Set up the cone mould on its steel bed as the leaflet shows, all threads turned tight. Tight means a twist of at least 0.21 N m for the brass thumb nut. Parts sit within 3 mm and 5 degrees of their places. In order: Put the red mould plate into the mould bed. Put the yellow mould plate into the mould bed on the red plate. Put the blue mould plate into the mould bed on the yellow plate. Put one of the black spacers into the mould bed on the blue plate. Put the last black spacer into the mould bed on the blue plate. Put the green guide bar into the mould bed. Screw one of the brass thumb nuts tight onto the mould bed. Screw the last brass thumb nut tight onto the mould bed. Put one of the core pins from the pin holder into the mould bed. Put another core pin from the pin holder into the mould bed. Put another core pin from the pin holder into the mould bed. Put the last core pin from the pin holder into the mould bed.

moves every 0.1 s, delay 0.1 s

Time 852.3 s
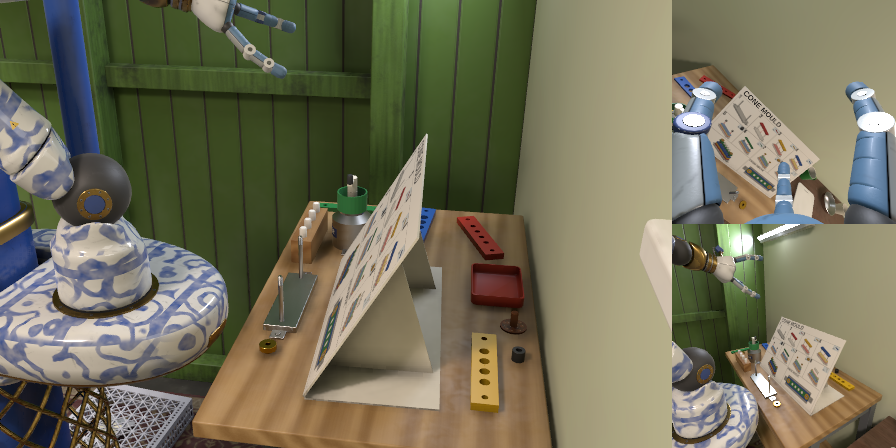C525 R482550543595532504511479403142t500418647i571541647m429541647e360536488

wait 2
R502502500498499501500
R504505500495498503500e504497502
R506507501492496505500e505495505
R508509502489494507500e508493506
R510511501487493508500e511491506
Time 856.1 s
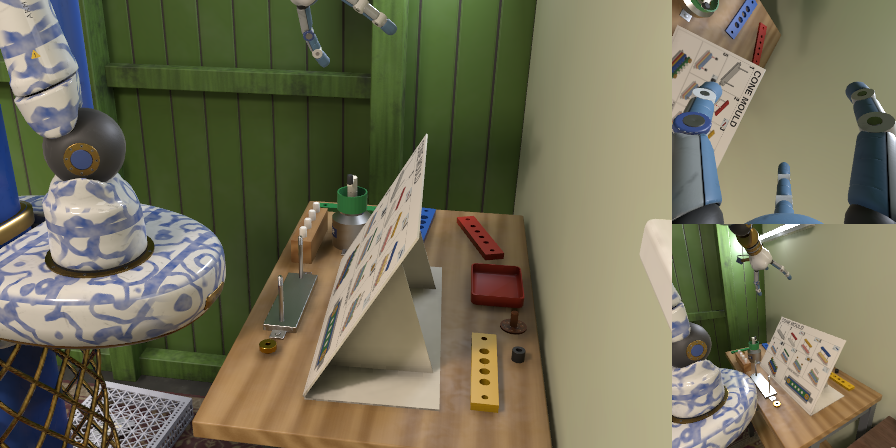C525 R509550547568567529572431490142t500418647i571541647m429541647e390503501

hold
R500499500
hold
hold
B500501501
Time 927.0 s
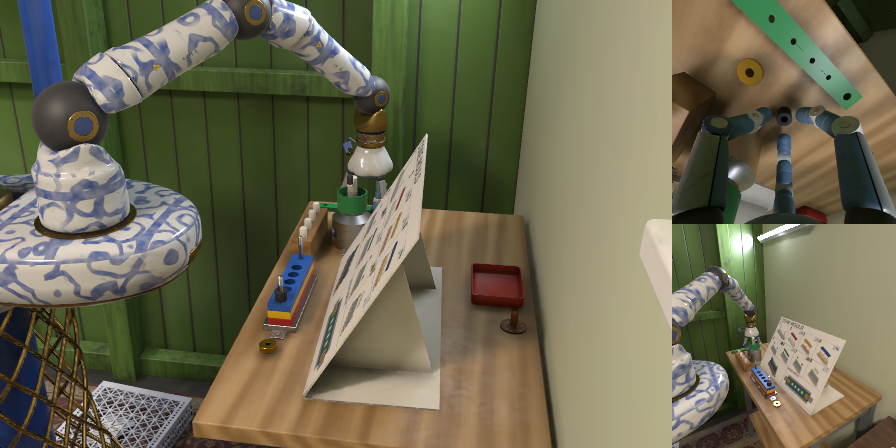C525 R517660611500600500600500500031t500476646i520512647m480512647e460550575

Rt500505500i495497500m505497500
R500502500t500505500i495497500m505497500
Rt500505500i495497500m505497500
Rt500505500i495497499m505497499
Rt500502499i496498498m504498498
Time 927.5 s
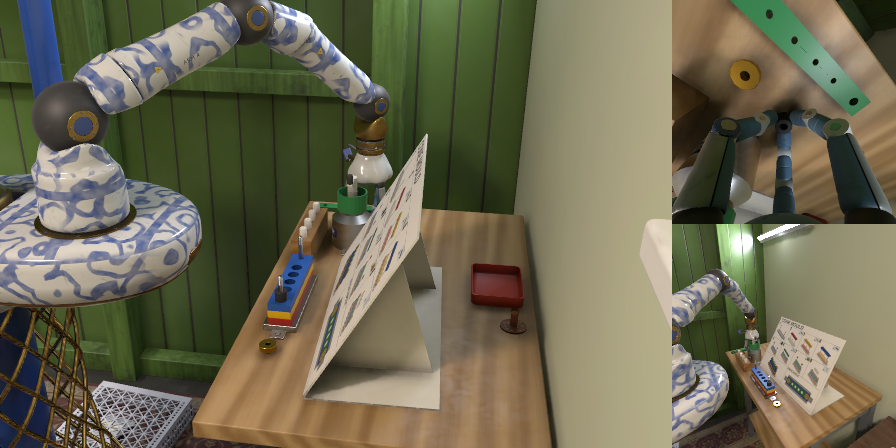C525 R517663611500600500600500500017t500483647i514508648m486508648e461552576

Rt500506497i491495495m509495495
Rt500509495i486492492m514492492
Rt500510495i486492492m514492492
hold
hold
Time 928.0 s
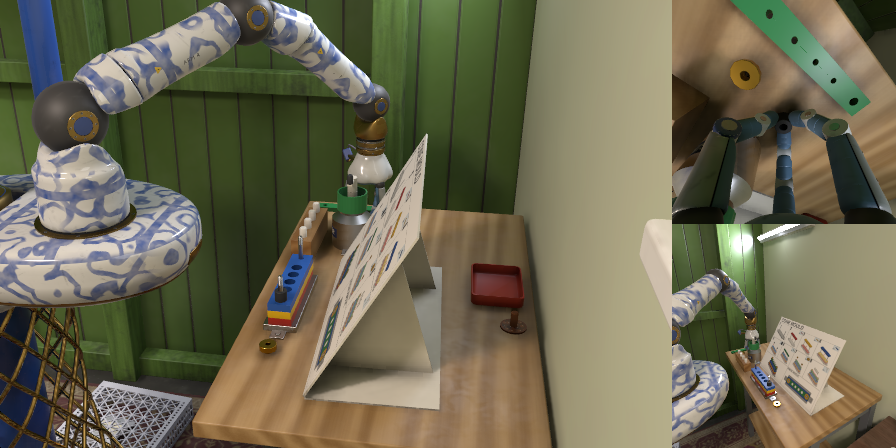C525 R517663611500600500600500500014t500484646i513507647m487508647e461552576

R500490500
R499478499500499500500
R498466497500496499500
R497457495499492499500
R494451493499489499500
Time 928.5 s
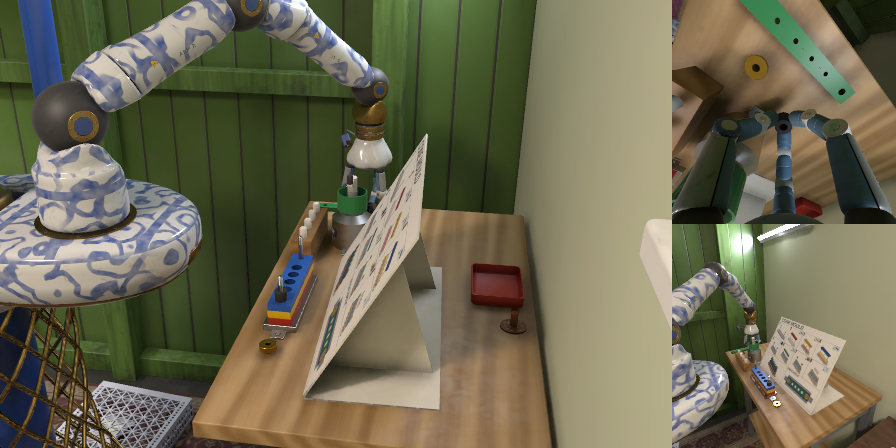C525 R516649610501600500600499506014t500484646i513507647m487507647e458542573

R491450489498487499500
R489452484498486500500
R486454480498485500500
R483460474498484500500
R479466467498484500500
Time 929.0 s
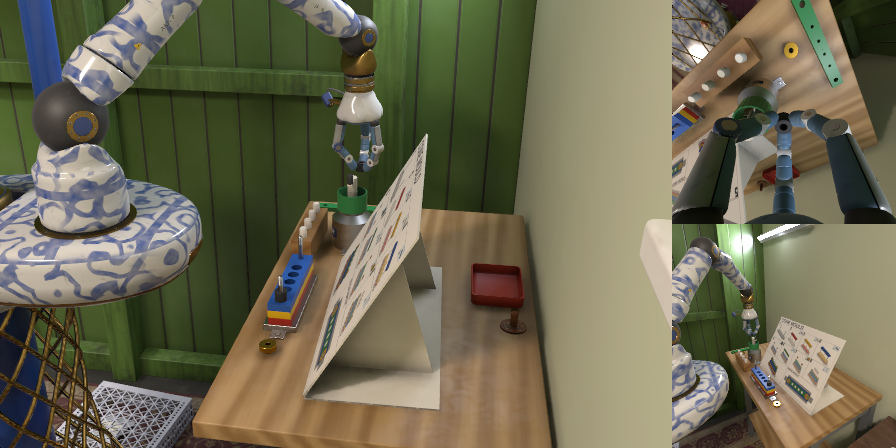C525 R510624601504600498594497533014t500484646i513507647m487508647e447523563

R477475461499484500500
R477484458499483501500
R477497456499482502500
R478509455499482502500
R481517455499482502500
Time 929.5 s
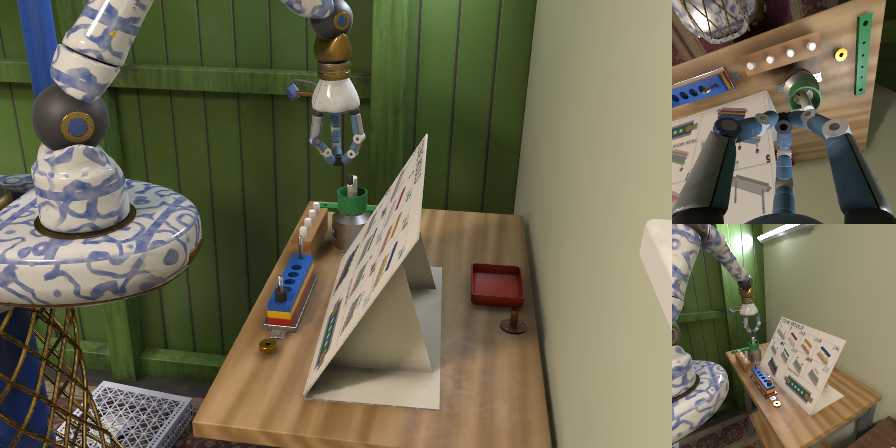C525 R498619578504600498579498561014t500484646i513507647m487508647e437509547

R482522457499482502500
R483526458500483502500
R483527459500483502500
R485524463500484502500
R487520469500487502500
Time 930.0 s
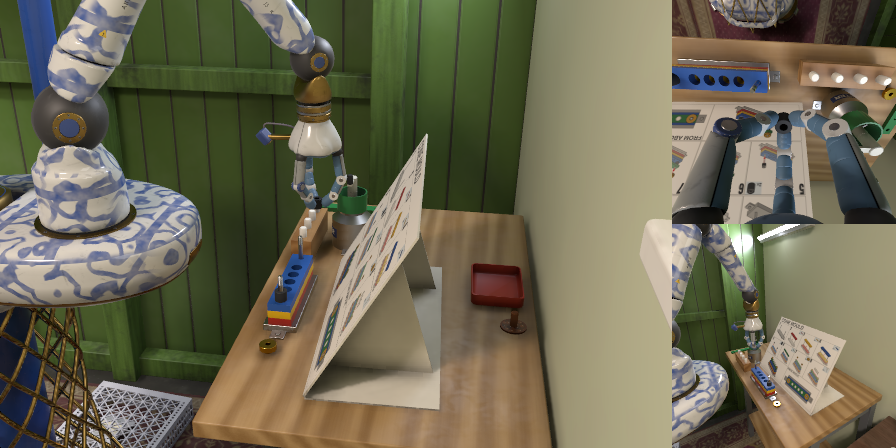C525 R489632556501600500556500583014t500484646i513507647m487507647e438508538

R491514478500491501500
R495509486500494500500
hold
hold
R500500500
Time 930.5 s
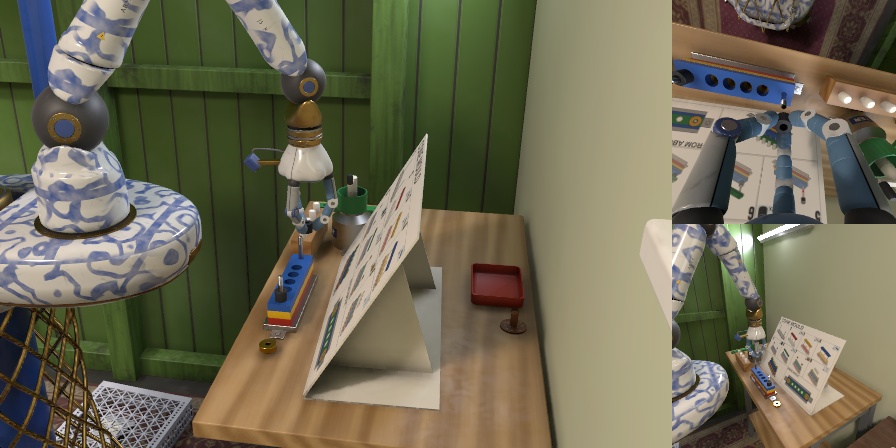C525 R487636549500600500547500588014t500484646i513507647m487507647e439509535

hold
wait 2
R499500500
R497500500
R495501500
R495502500
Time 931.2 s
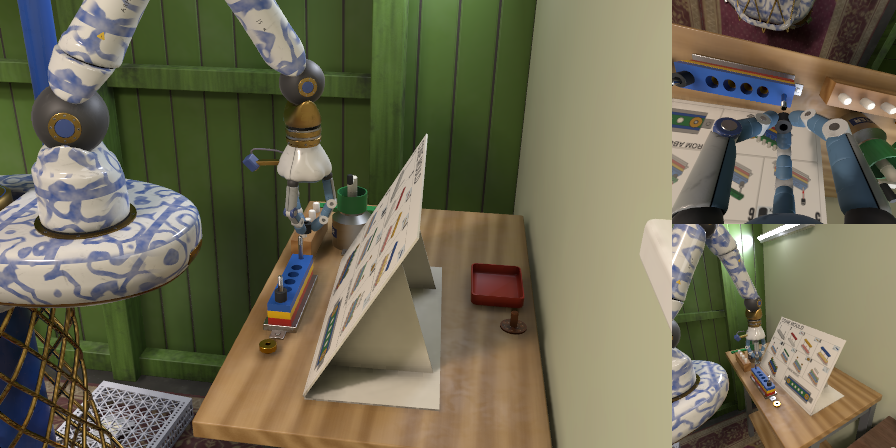C525 R486637549500600500547500588014t500484646i513507647m487507647e439508535

R495502500
R496501500
R496502500
R498504499500500501500
R500506499
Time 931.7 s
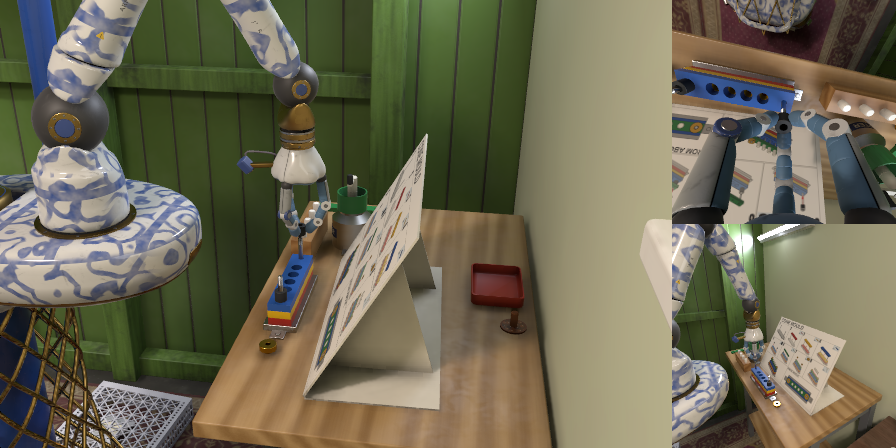C525 R484638549500600500547500588014t500484646i513507647m487507647e439508535

R500506500
R499505500
R500505500
R500506500
R500506500t500510495m513491492
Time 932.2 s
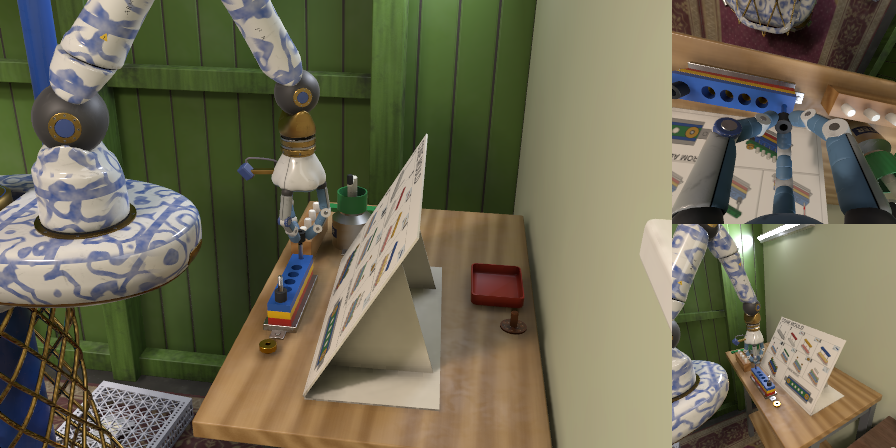C525 R484641549500600500547500588014t500484646i513507647m487508647e441510535

R500505500
R500505500
R500505500
R500505500
R500505500
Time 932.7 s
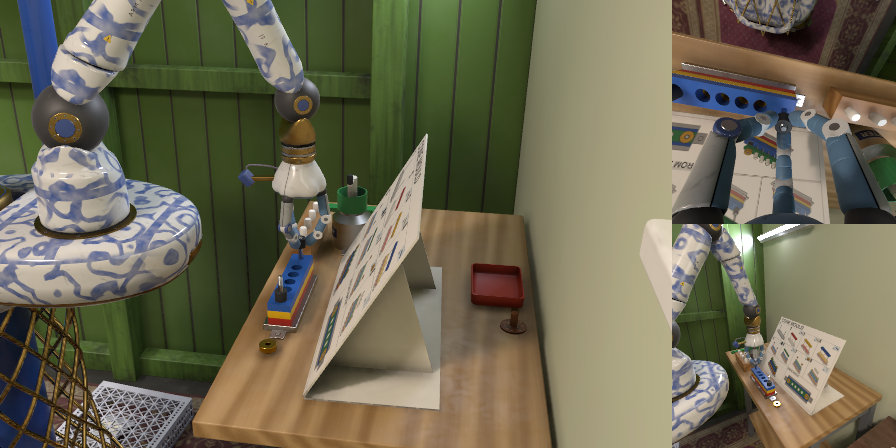C525 R484644549500600500547500588014t500484646i513507647m487507647e444512536

R500506500
R500506500
R500505500
R500505500
R500505500
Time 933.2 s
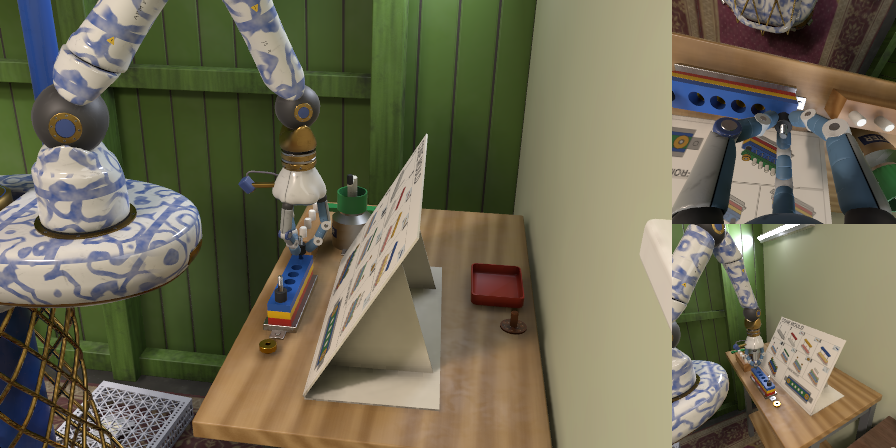C525 R484648549500600500547500588014t500484646i513507647m487507647e446513537

R500505500
R500506500
R500504500
R500502500
hold
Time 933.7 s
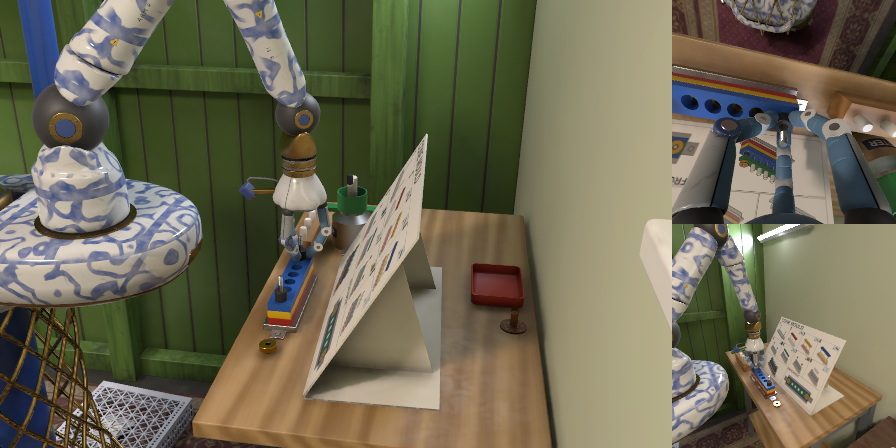C525 R484650549500600500547500588014t500484646i513507647m487507647e448515537

hold
Rt500508497i490494495m510494495
Rt500503499i496498498m503498498
R500499500t500499500i501500500m499500500
Rt500499500i501501500m499501500
Rt500498500i502501500m499501500
Rt500498500m498501500
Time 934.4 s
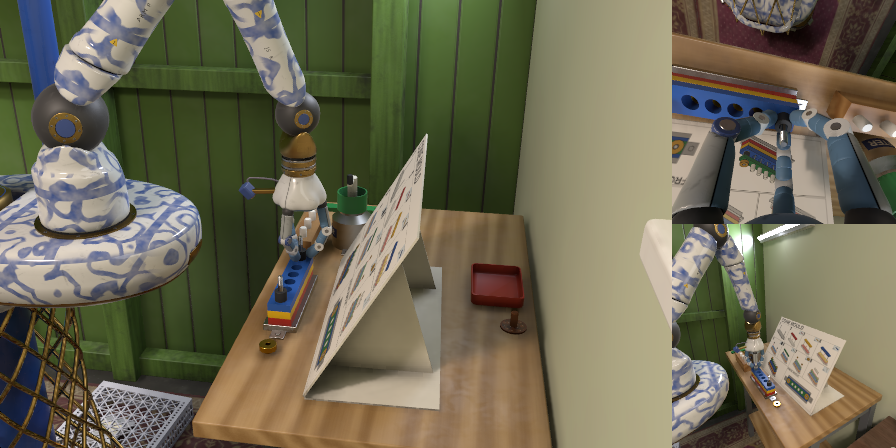C525 R484650549500600500547500588019t500482647i515508647m485508647e448515537

Rt500495500i505503500m494503500
Rm495503500
hold
hold
hold
hold
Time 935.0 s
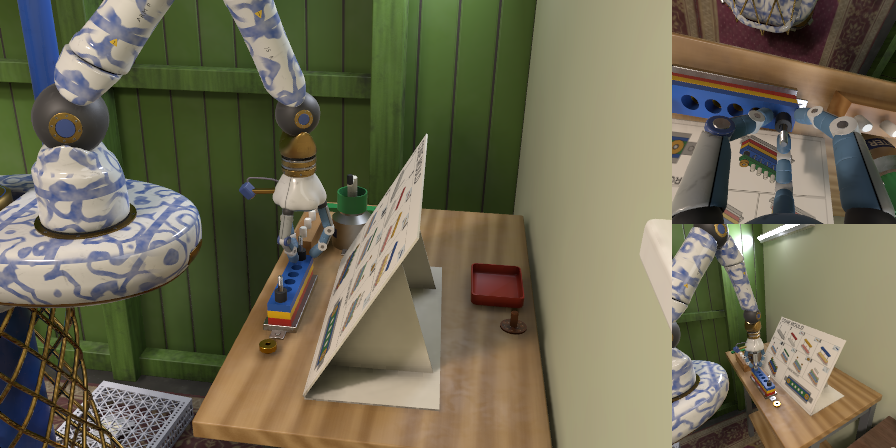C525 R484650549500600500547500588030t500477647i520511647m480511647e448515537

R500498500
R500491500
R499482499
R498475497
R497474494
R494486485
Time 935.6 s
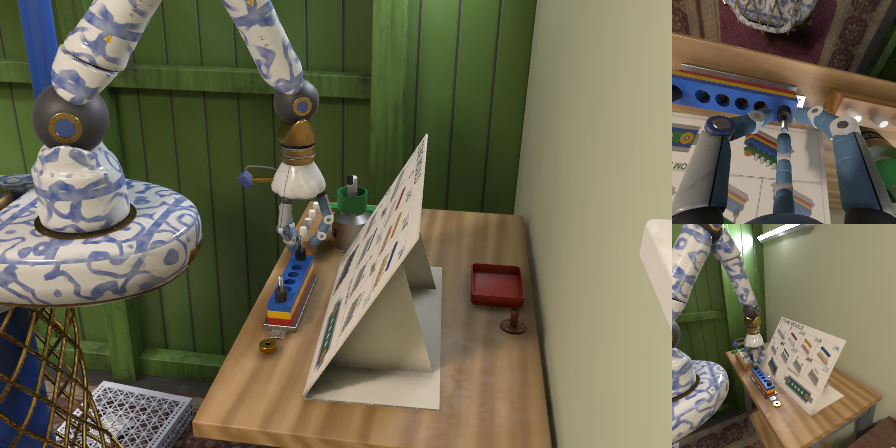C525 R483641548500600500547500588030t500477647i520511647m480511647e440509535

R491499478
R492507480
R496509487
R498506494
hold
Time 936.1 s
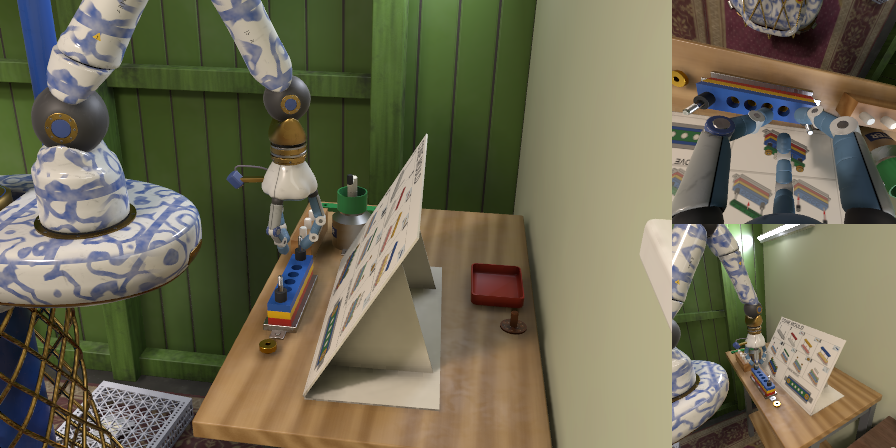C525 R480642540499600500547500588030t500477647i520511647m480511647e440509531

R500500500
hold
hold
hold
Rt500497501i503502501m497502501
Rt500483505i515509504m485509504
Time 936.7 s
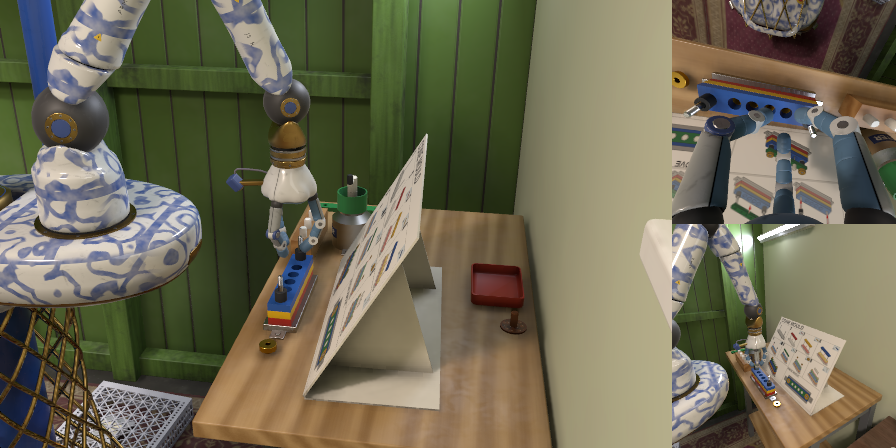C525 R480642540500600500547500588031t500477647i520512647m480512647e440509531

Rt500466505i533519504m467519504
Rt500452500i542524500m457525500
Rt500460495i537521495m463521495
Rt500475495
Rt500489497
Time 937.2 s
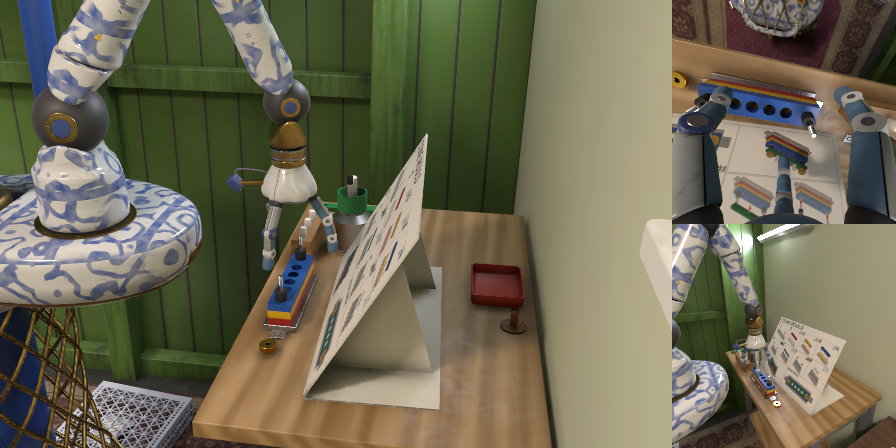C525 R480642540500600500547500588140t500422648i567539648m432539648e440509531

Ri504502499
Rm499501500
hold
R500499503t500509500i494497500m506497500
R500498509500499499500t500512500i489494500m511494500
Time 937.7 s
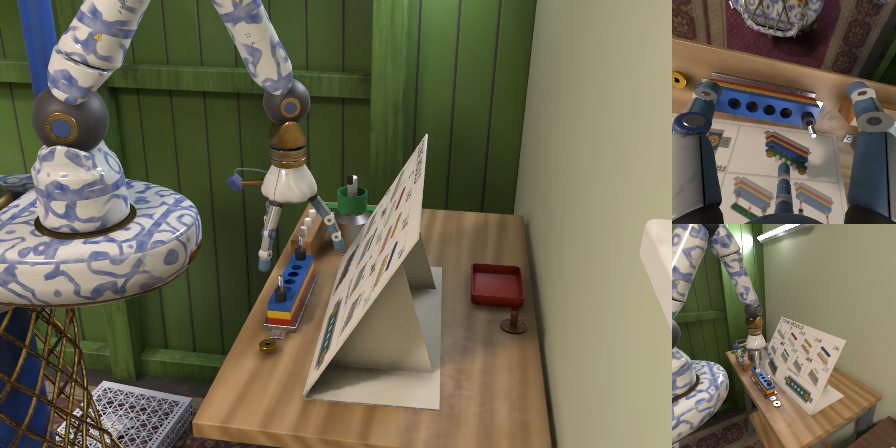C525 R480642540500600500547500588142t500418647i571541647m429541647e440509531

R499496516500498498500t500511500m510494500
R499494522500497498500t500508499i491495499m509495499
R499493528500497498500t500506500i491495500m509494500
R499493533500496498500t500505500i490494500m510494500
R499492536500496497500t500506500i490494500m510494500
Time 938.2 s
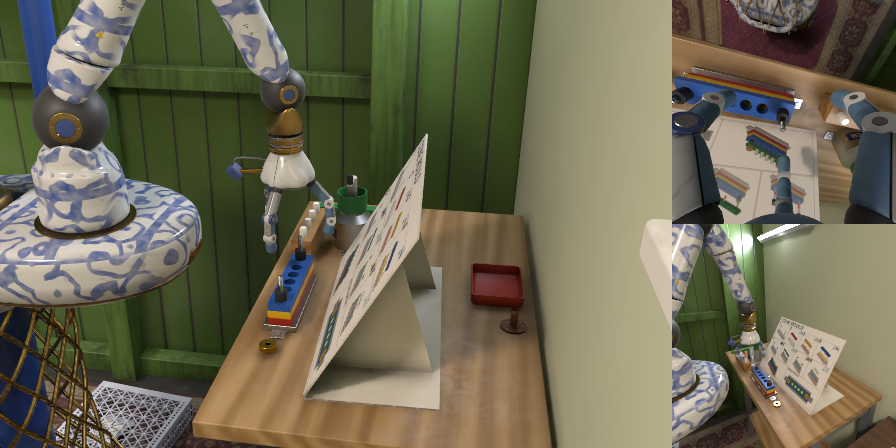C525 R480639553503600500543499590109t500435647i554531647m447530647e437507537

R499492537500496497500t500507500i490494500m510494500
R499492537500496497500t500508500i490494500m510494500
R499492537500496497500t500508500i490494499m510494498
R500492537500496497500t500508500i490494495m510494494
R502493537500496498500t500508500i490494491m510494490
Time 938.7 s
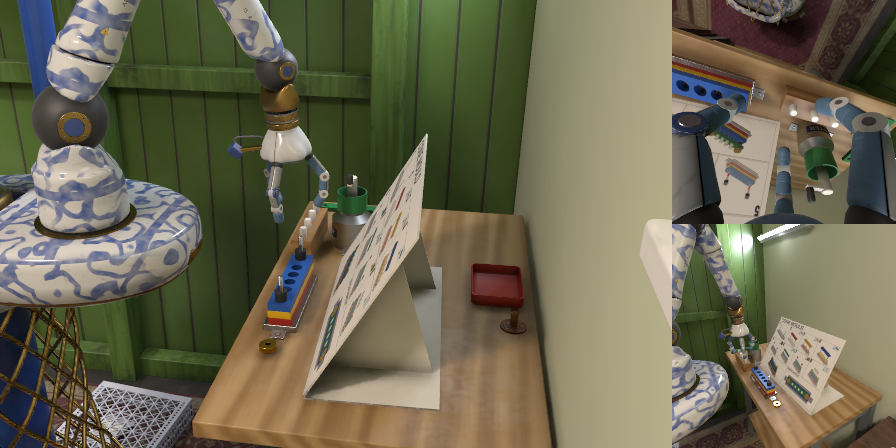C525 R479635573509600499536497593077t500447647i538522645m463521644e433507546

R504495536500496498500t500508499i489494487m510495488
R506497536500496498500t500511495i496498494m504498494
R508499536500496499500t500512491i497498495m503498496e505509520
R512501535500496500500t500511489
R515505533500497500500t500509493i498499498m502499498
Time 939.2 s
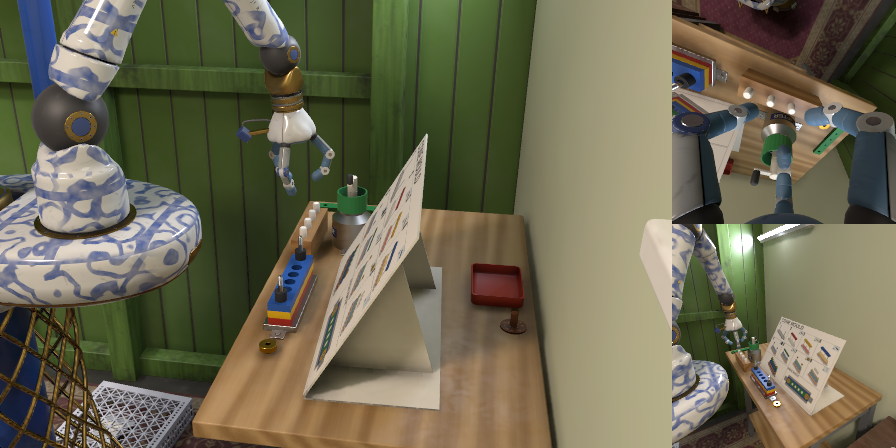C525 R482633591511599499529497596053t500462640i528516634m472516634e434510553

R517509532500498501500t500505501i495497497m506497497
R519511531500498501500t500499501i500500499m500500499
R520513529500498501500t500500497m499501500
R521514527500498501500t500501498i498499500m501499500
R521515526500498502500t500501498i501501501m499501501
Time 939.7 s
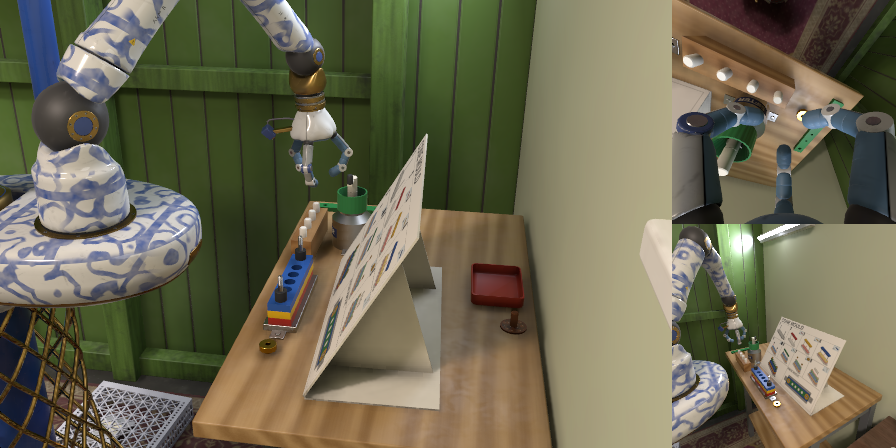C525 R493640609508600498525499597046t500468635i526515632m474515632e445523566

R522517525500497502500t500501498
R523518524500497502500
R523519522500498502500
R523520521501498502500
R523520520502498502500
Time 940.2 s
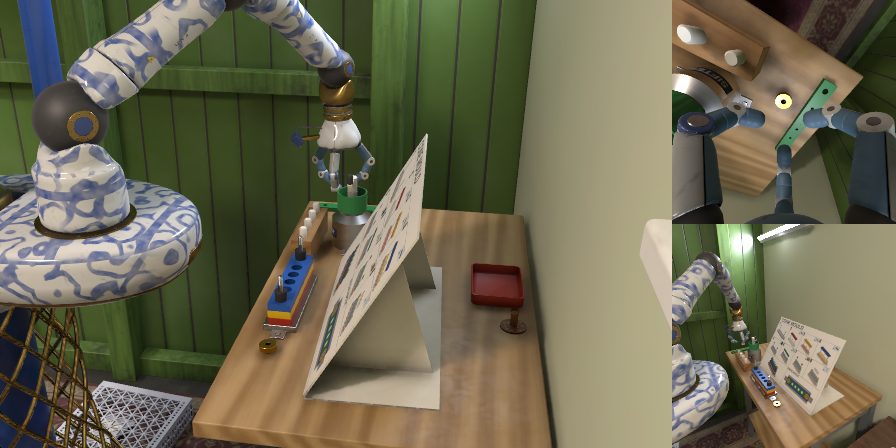C525 R504650622503600498521501598046t500469633i527516633m473516633e456541574

R522520519502498502500
R519518516501498501500
R515514513501498500500
R511510509501498500500
R508506506
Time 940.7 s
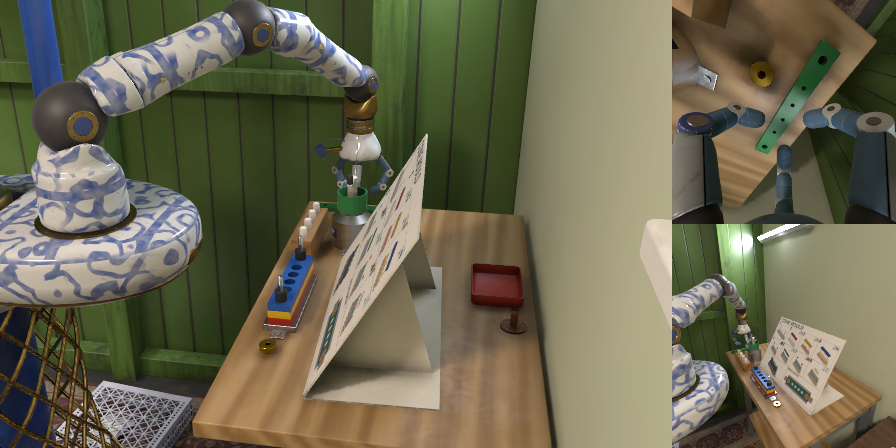C525 R514658630500600499517501598046t500469633i527516633m473516633e462559578

R504503503501500500500
hold
hold
hold
hold
hold
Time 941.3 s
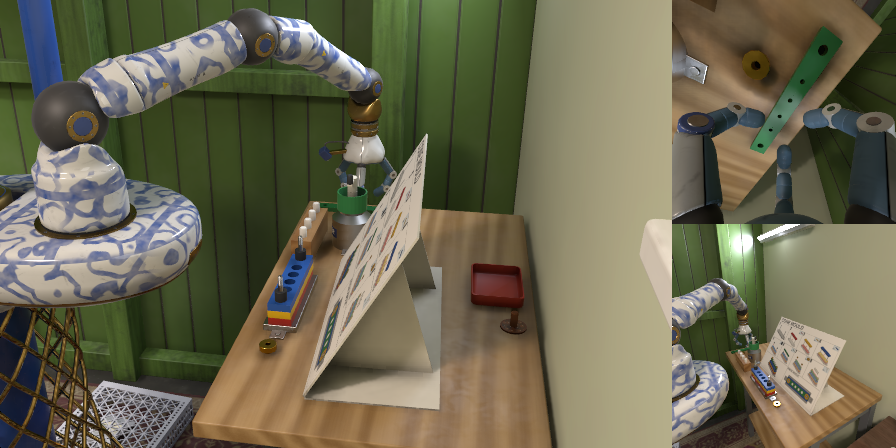C525 R515659631500600500517500598046t500469633i527516633m473516633e463561578

R501509500
R501517501t500501500i498499500m502498500
R501518501t500507500i493496500m507496500
R500514500t500502500i498499500m502499500
R500508499t500503499i495497498m505497498
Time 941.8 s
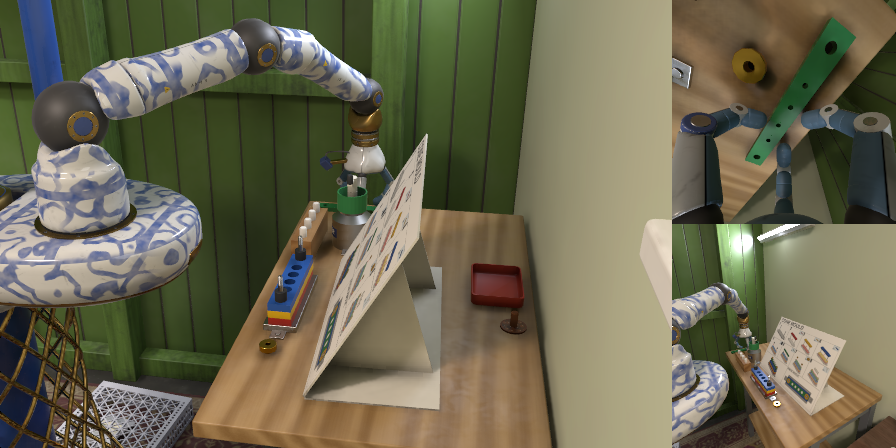C525 R515666631500600500518500598037t500473633i523513633m477513633e463566579

R500504500t500502500i498499500m502499500
Rt500505500i496498500m504498500
R500501500t500501500i497498501m503498501
Ri499499499m501499499
Rt500502499i497498498m503498498
Rt500505497i495496496m505496496
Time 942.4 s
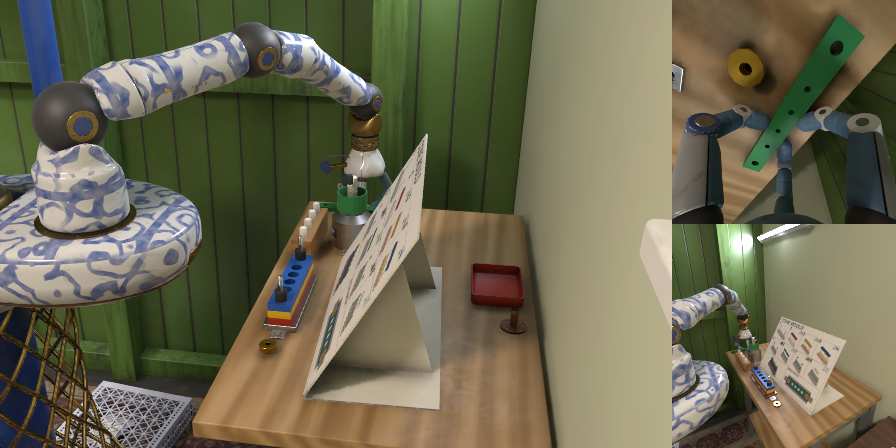C525 R515667631500600500518500598032t500474632i520512632m480512632e464567579

hold
Rt500506498i495496498m505496498
hold
R500498500m503495498
R499489500i498495498
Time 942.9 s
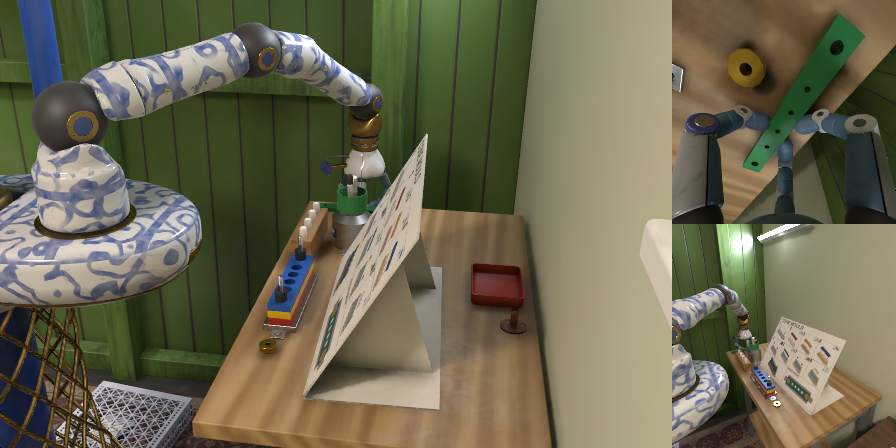C525 R515667631500600500518500598027t500475632i517512631m484511631e464567579

R497478498500498500500
R489468491499493499500
R480462484498487499500
R472461478497483498500
R467464473496480498500
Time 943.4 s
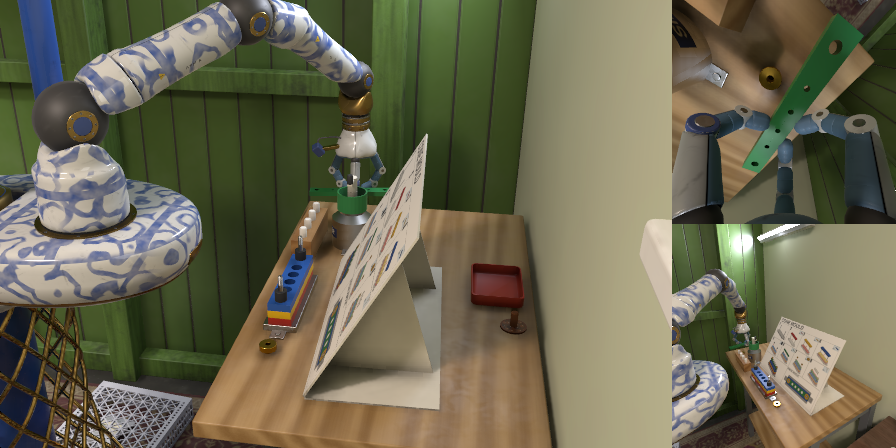C525 R507651625503600499501501600027t500475632i517511631m484511631e459546574

R466468469496478498500
R466471466496476499500t500506497i499495498m501494498
R468476461497476499500
R471481456497476500500
R474486452498476501500
